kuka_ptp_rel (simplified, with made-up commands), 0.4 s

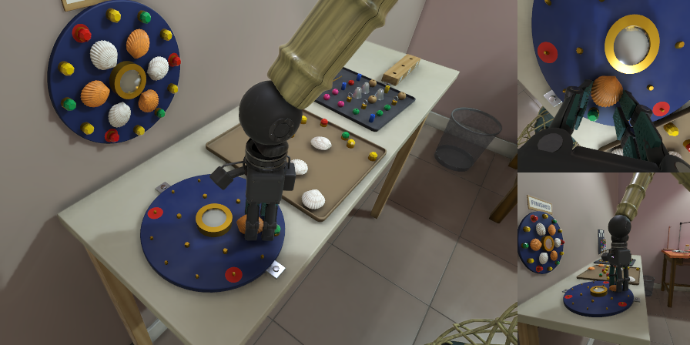R joints 127 -7 23 96 -25 -35 18, 738 41 35, 0 1 -100, 38 -93 -1, 45. Torso joints 626. Base. Camera 630 418 523, 21 -70 -69, -93 -35 6

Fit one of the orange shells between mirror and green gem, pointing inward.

PTP_REL {A1 -0.02, A2 -0.07, A3 0.01, A4 -0.02, A5 0.02, A6 0.03, A7 0.04}
GRIP(35.9)
